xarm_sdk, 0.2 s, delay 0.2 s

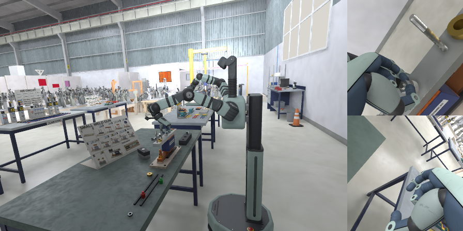R 510 -406 315, 0 -1 -100, 98 -20 0, 26, tips 13 13 91, 13 66 91, 5 37 62, -8 34 55. L 481 354 164, 1 -1 -100, 100 -9 1, 2, tips 16 -28 90, 16 -48 91, 6 -38 53, -9 -36 47. Base. Camera 51 1452 518, 31 -93 -19, -95 -31 -6
right.set_servo_cartesian([509.5, -405.7, 315.2, 179.8, 0.2, 78.6])
right.set_gripper_position(272)
right.move_thumb(13.1, 12.8, 90.6)
right.move_index(13.2, 65.8, 91.1)
right.move_middle(5.2, 36.6, 62.1)
right.move_ring(-8.4, 33.8, 55.5)
left.set_servo_cartesian([480.5, 353.7, 164.1, 179.6, 0.3, 84.6])
left.set_gripper_position(26)
left.move_thumb(16.3, -28.2, 89.7)
left.move_index(15.6, -48.5, 91.0)
left.move_middle(5.6, -38.0, 52.5)
left.move_ring(-8.7, -35.7, 47.1)
base.move(0.0, 0.0, 0.0)

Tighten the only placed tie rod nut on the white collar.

right.set_servo_cartesian([509.2, -407.7, 314.6, 179.8, 0.1, 78.6])
right.set_gripper_position(273)
right.move_thumb(12.7, 12.5, 90.6)
right.move_index(13.1, 65.8, 91.0)
right.move_middle(5.2, 37.0, 62.0)
right.move_ring(-8.4, 33.8, 55.6)
left.set_servo_cartesian([481.3, 350.4, 165.9, 179.5, -0.2, 84.9])
left.set_gripper_position(36)
left.move_thumb(17.2, -28.2, 89.7)
left.move_index(15.7, -49.6, 91.1)
left.move_middle(5.5, -37.5, 53.2)
left.move_ring(-8.7, -35.8, 47.0)
base.move(-0.1, -0.1, 0.0)
